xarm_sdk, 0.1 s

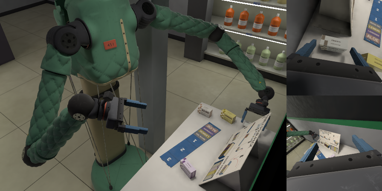R 649 -249 1381, 61 74 -29, 77 -64 -2, 110. L 752 505 907, 17 -73 -66, -98 -22 0, 110. Base. Camera 1106 -621 1937, -61 50 -62, 66 75 -4
right.set_servo_cartesian([649.3, -249.0, 1380.8, -175.5, -73.2, 45.9])
right.set_gripper_position(850)
left.set_servo_cartesian([751.8, 505.4, 906.7, -179.8, -48.9, -77.4])
left.set_gripper_position(850)
base.move(0.0, 0.0, 0.0)

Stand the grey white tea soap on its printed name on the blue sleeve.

right.set_servo_cartesian([649.4, -249.1, 1380.4, -175.2, -73.2, 45.5])
left.set_servo_cartesian([755.0, 493.3, 888.5, -180.0, -48.9, -76.8])
base.move(0.0, -0.1, 0.0)
